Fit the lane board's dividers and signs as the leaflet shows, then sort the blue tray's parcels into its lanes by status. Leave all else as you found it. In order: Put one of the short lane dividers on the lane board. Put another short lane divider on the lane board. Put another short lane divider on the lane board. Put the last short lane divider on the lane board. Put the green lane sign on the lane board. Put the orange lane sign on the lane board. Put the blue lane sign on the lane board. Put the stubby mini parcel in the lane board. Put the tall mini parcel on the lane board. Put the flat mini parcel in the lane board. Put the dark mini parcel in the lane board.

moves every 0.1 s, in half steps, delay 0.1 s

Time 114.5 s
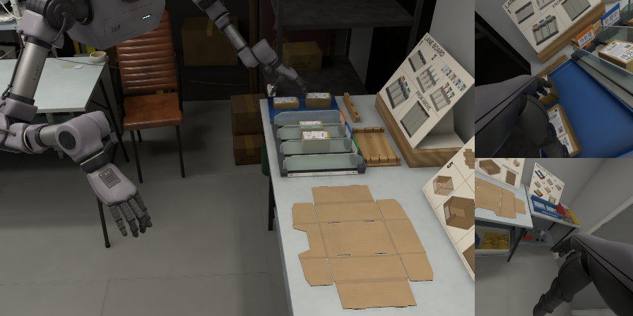C536 R429684451500600500578500438096t515488623i526605624m505606625r484606622l460602603e343660507 L547734688500600499400500495096t511523618i528377615m505382624r483382617l459392599e463635714

L499502504501498498500
hold
hold
hold
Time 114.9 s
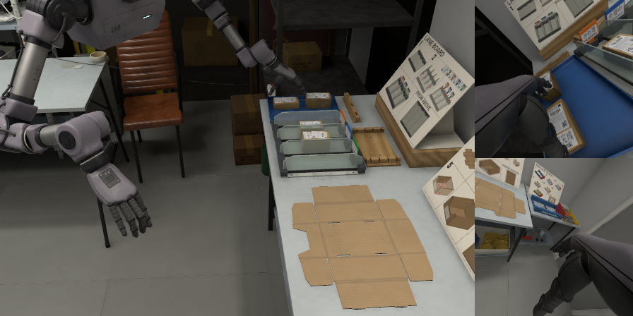C536 R429684451500600500578500438096t515488623i526605624m505606625r484606622l460602603e343661507 L546734690500600500400500494096t511523618i528377615m505382624r483382617l459392599e463636714

L502512504
L503526505
L502538504500498500500
L503544505
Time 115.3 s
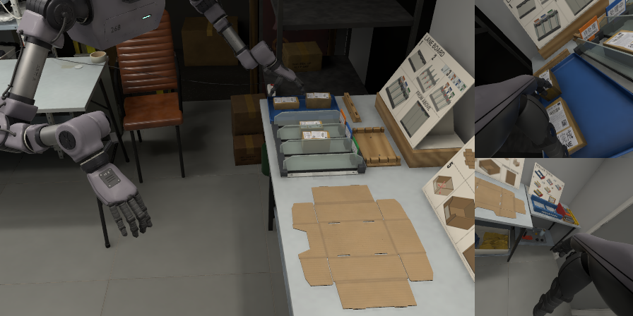C536 R429684451500600500578500438096t515488623i526605624m505606625r484606622l460602603e343661507 L547738690500600500400500494096t511523618i528377615m505382624r483382617l459392599e460642710

L502538504
L500524500
L500510500
L500504500
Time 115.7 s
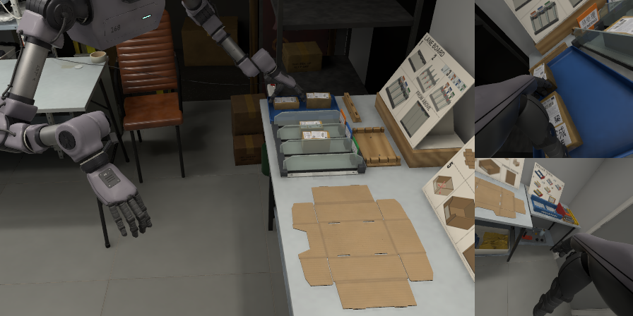C536 R429684451500600500578500438096t515488623i526605624m505606625r484606622l460602603e343661507 L547745691500600500400500493096t511523618i528377615m505382624r483382617l459392599e459649706

hold
hold
Lt504488505i497524510m500514502r501513504l502507504
Lt504485506i497528510m500517502r502517504l502509506
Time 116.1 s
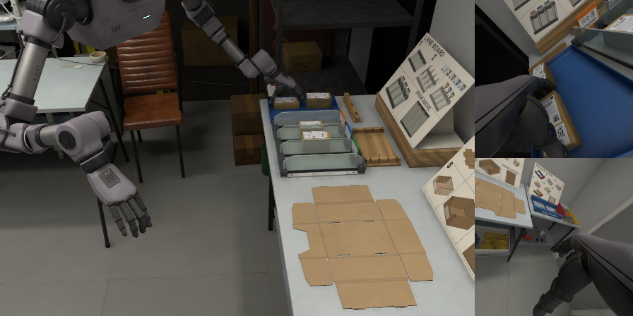C536 R429684451500600500578500438096t515488623i526605624m505606625r484606622l460602603e343661507 L547745691500600500400500493096t511522619i528378616m505382624r483383618l459392600e459649706

Lr501513503
Lt501495502i499508502m500501500r500504501
L500494500t500483505i499509503m500500501r500502501l501504502
L500484500t500472507i499513504m500502501l501504502
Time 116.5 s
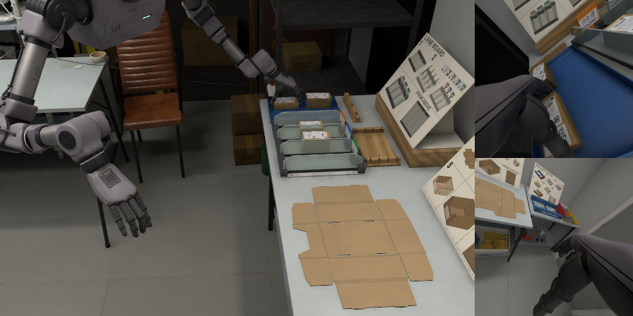C536 R429684451500600500578500438096t515488623i526605624m505606625r484606622l460602603e343661507 L547745691500600500400500493096t514518621i526396624m505395625r484396621l461401605e459649706

L501464498t500467507i499518504m500506501r500503501
L503444490i499520504
L511440465t501470506m500507501
L518446439t502470506
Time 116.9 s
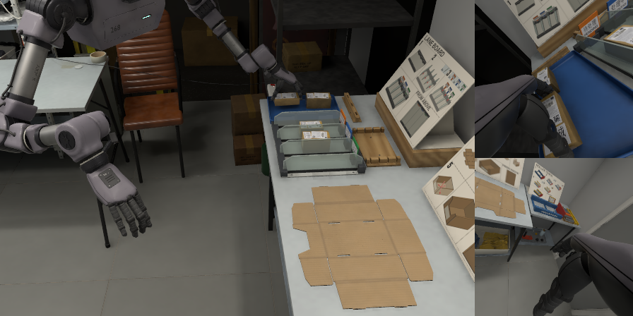C536 R429684451500600500578500438096t515488623i526605624m505606625r484606622l460602603e343660507 L548736689501600500400501493096t513515622i526394624m505394626r484394621l462405607e463638712

L523458417
L528466406
L529470398499502502500
L527472400
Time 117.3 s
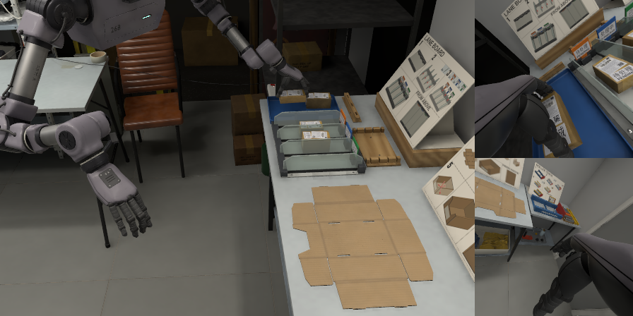C536 R429684451500600500578500438096t515488623i526605624m505606625r484606622l460602603e343661507 L553727670500600500400500493096t513515622i526394624m505394626r484394621l462405607e466645707

L529476398500502500500
L529484398
L530492397501502498500
L531498395
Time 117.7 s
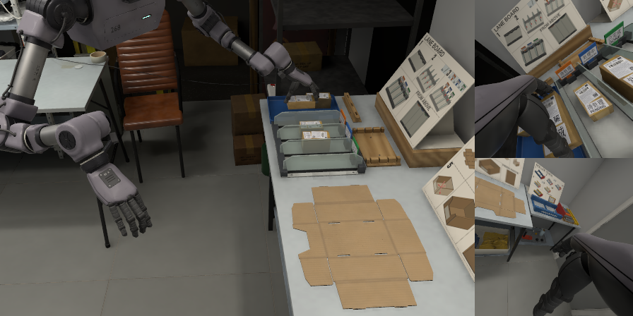C536 R429684451500600500578500438096t515488623i526605624m505606625r484606622l460602603e343661507 L559722648500600500400500494096t513515622i526394624m505394626r484394621l462405607e466664687

L530500397500502500500
L531498395
L530498397
L528500396
